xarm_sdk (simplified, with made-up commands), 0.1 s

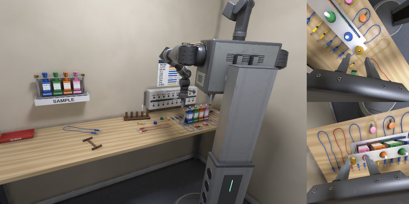R 590 -161 1001, 0 0 -100, -43 90 0, 45. L 511 119 979, -3 -5 -100, -86 51 0, 43. Base. Camera -844 520 1477, 94 -9 -33, -8 -100 5
right.set_servo_cartesian([590.1, -161.1, 1000.7, 180.0, -0.1, -154.8])
right.set_gripper_position(345)
left.set_servo_cartesian([510.7, 119.4, 978.6, -179.9, -3.4, -120.6])
left.set_gripper_position(333)
base.move(0.0, 0.0, 0.0)

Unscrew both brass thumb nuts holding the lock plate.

right.set_servo_cartesian([608.4, -170.6, 997.4, 179.9, -0.2, -179.8])
left.set_servo_cartesian([504.8, 105.1, 990.3, -180.1, -1.1, -130.1])
